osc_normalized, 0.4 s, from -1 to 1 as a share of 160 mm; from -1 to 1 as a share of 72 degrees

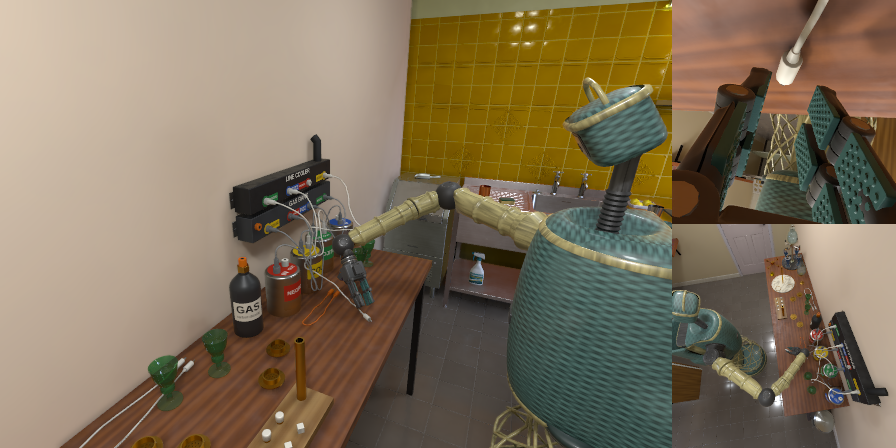R 673 -162 65, -58 39 -72, -56 -83 0, 30. Base. Camera 256 916 804, 42 -84 -35, -89 -45 1

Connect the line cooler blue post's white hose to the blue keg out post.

[-0.088, 0.070, -0.190, 0.004, 0.005, 0.007, 0.46, 0.000, 0.000, 0.000]
